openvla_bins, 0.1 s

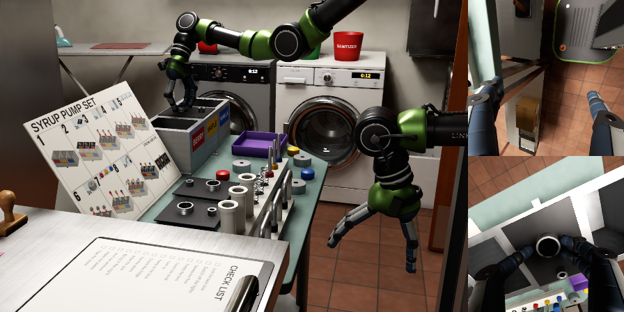R -163 -159 1554, 3 93 36, 57 -31 76, 42, tips 0 -29 145, 12 30 146, -12 30 146. L 258 178 940, -24 89 39, 94 32 -16, 126, tips 0 75 145, 12 -74 147, -12 -74 147. Base. Camera 1340, -1 -94 -34

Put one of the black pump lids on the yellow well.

132 126 115 128 126 127 89 128 128 128 128 129 128 128 128 128 128 128 128 128 128 128 255 128 128 128 128 128 128 128 128 128 128 128 128
